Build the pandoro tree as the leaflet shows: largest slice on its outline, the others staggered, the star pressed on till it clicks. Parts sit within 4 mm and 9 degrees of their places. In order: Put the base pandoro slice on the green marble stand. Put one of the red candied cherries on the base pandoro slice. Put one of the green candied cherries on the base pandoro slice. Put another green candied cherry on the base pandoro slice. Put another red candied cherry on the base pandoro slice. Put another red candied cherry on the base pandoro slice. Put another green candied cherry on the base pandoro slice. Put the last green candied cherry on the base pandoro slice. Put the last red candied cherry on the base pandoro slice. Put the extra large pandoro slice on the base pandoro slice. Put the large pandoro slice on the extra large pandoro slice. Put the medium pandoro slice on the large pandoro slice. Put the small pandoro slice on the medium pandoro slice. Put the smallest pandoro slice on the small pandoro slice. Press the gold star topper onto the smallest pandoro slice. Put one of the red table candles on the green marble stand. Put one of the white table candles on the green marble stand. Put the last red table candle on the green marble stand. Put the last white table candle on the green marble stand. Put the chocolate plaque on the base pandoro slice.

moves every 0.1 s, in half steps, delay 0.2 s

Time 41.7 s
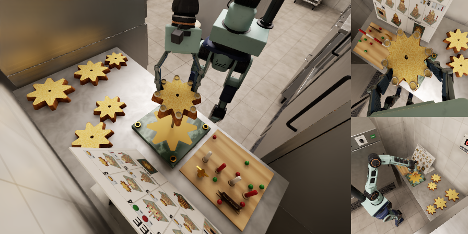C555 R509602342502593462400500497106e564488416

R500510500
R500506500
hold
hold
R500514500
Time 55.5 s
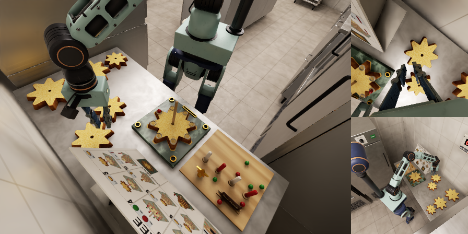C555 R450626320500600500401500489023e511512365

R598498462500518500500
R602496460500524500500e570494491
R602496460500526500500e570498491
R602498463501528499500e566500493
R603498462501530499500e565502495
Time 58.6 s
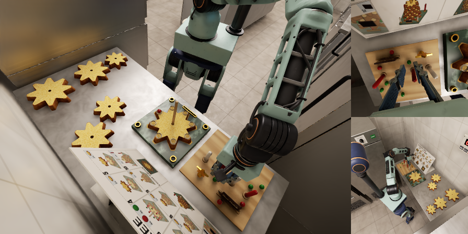C555 R549639284500600500422500563029e569527358

R500522500e504516493
R500516500e505514494
R501508499500500500500
hold
hold
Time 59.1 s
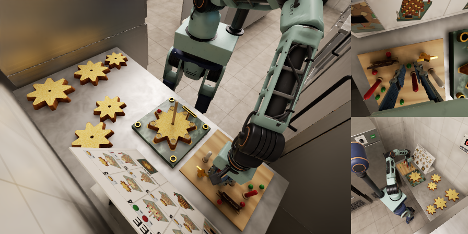C555 R549645284500600500422500563029e569530357

R501500501500500500485
hold
R500500500
hold
hold
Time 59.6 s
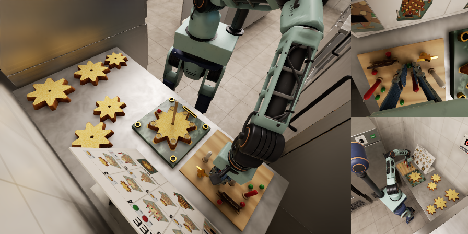C555 R549645284500600500422500563015e569530357

hold
R500482500
R499462501
R493440502
R485428505
R472430507
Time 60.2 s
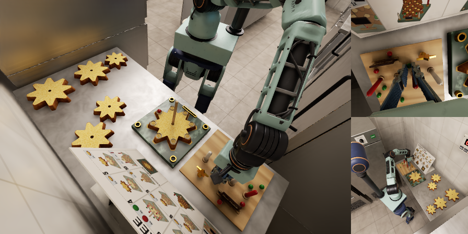C555 R549640284500600500422500563014e569526359

R456446509
R440470515
R426490524e475482501
R417502540e475478504
R417506554e471472508
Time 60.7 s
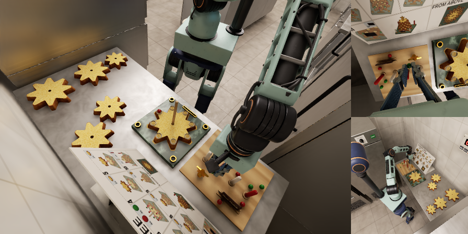C555 R537626287500600500422500563015e563517362

R422504564e469466515
R428504569e471466517
R432506574e471468517
R432506576e471470517
R434506578e468472517
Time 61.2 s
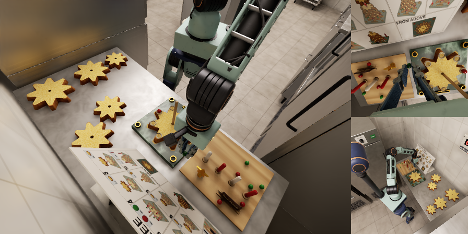C555 R516627303500600500422500563014e555507366

R435506576e467474516
R437506575e465478514
R441504570e467482513
R451508559
R462512544
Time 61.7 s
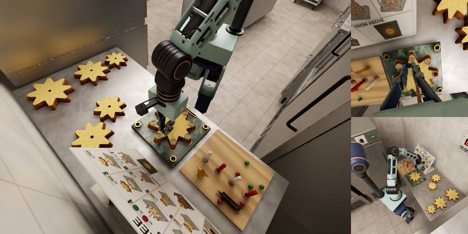C555 R498628324500600499422500563014e545500370

R476514526
R489516515
R497510506
R499504501
hold
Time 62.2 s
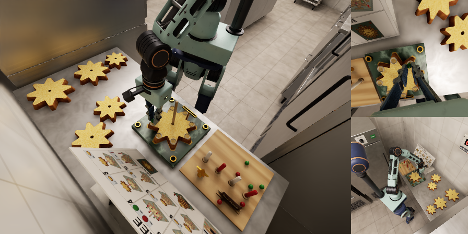C555 R491632333500600500422500563014e541500370

hold
hold
R500508503
R502514504
R500516503
R499514501
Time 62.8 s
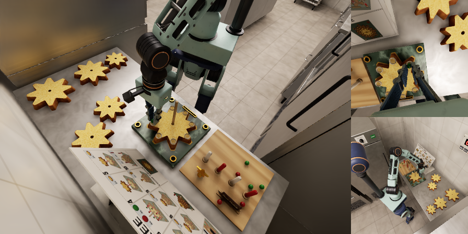C555 R491633333500600500422500563014e540501370

R500508500
hold
hold
R500500500500500500509
hold
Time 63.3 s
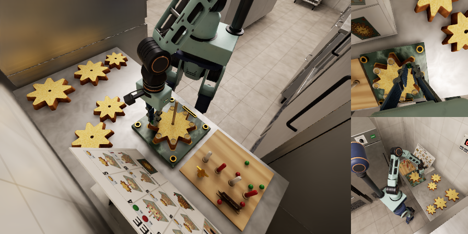C555 R491635334500600500422500563014e540501369

hold
hold
hold
hold
R501486499
R507470495
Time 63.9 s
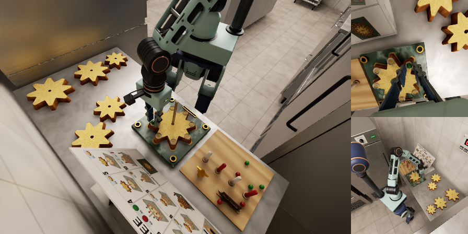C555 R491635334500600500422500563024e540501369

R525466485
R546472471500500500505
R568480456e550502505
R583484446e558508502
R591488442e555510502
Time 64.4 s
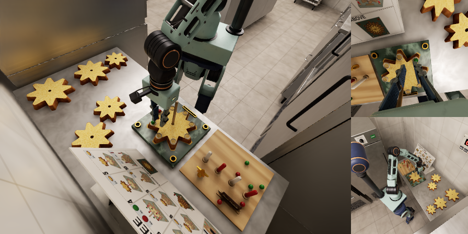C555 R500628328500600500422500563029e547499372

R594488442e552512502
R591488448e547512502
R593486449e545512504
R596486455e546512507
R600486459e544512508
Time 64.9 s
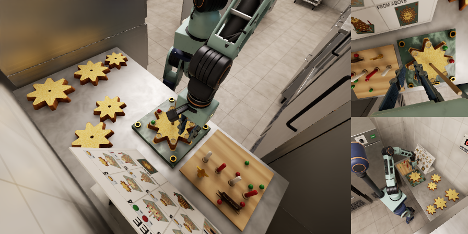C555 R525624313499600500422499563029e562502373

R602486466e543512510
R601488470e541514511
R604488473e541514511
R604490479e541514511
R604500482e540520507
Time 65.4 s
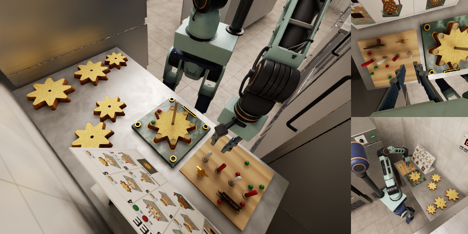C555 R553621303499600500422499563029e574506376

R601512482e538528503
R590534485e535536494
R569550487e528540488
R544558491e521538484
R522558496e512532484
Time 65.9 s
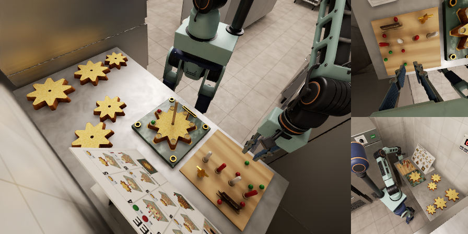C555 R578627299499600500422499563029e585514375

R507544498e507522487
R501530499e502514491
Re498504496
R500504500
hold
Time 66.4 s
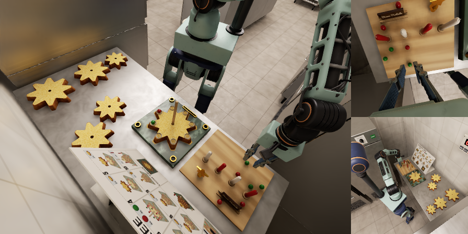C555 R581637298499600500422499563029e587520372

hold
hold
R502512504
R505524507
R505530507
R503528503
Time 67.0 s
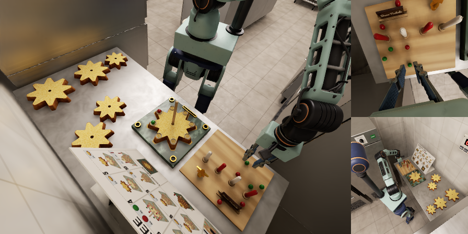C555 R582640299500600500422500563029e587521372

R501522501
R500516500
R500508500
hold
hold
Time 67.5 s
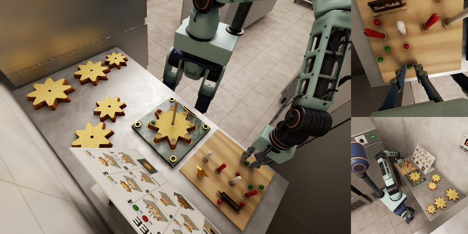C555 R582645300500600500422500563029e588524371

R500500500500500500486
hold
hold
hold
hold
hold
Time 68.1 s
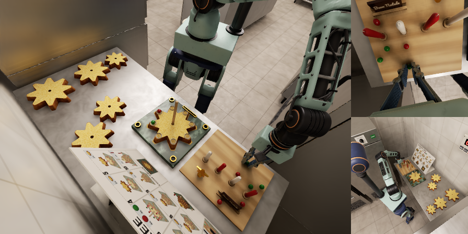C555 R582645300500600500422500563015e588524371

R500482500
R497464503
R484448512e494464521
R466444525e490454526
R445448539501500499500e479442529
R430462552
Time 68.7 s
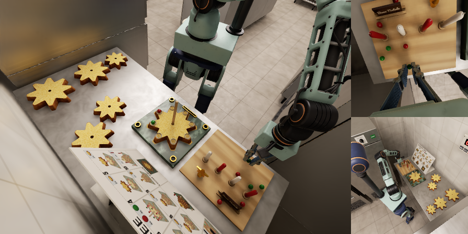C555 R580637301500600500422500563015e586516375

R419476559
R418486560
R415494560
R416498561e467466516
R415500563e467470513
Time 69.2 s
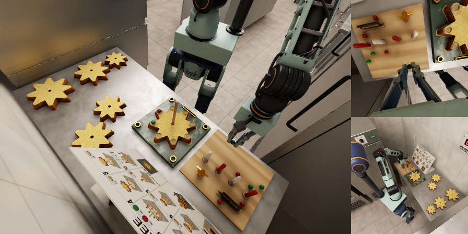C555 R559629316501600499422501563015e576501382

R416502561
R416502559
R415500560
R418500560
R415500563
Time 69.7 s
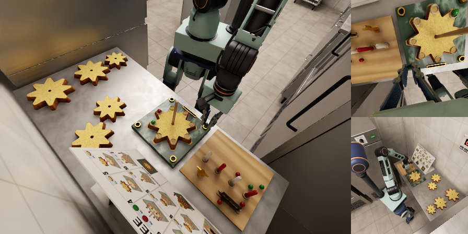C555 R536629333501600500422501563015e563493385

R420500560e459486506
R424502555
R438504544
R452508535
R471514522
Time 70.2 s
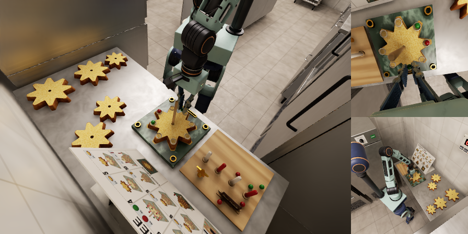C555 R515629349501600500422501563015e550488386

R485516511
R494510503
hold
hold
R500500500
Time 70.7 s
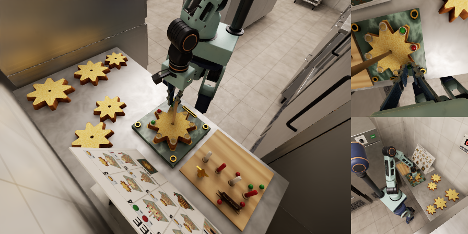C555 R509632353500600500422500563015e547489384

hold
hold
R499508501
R499516501
R500518500
R500514500
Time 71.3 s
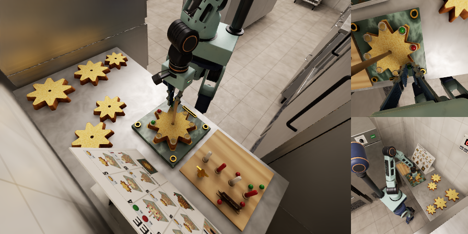C555 R509633353500600500422500563015e546490383

R500508500
hold
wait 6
R501500499500500500508
hold
hold
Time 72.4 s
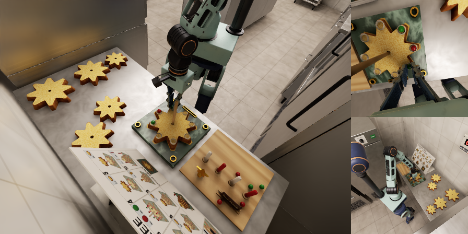C555 R509635353500600500422500563015e546491381

R499502501
hold
hold
R500482500
R503464497
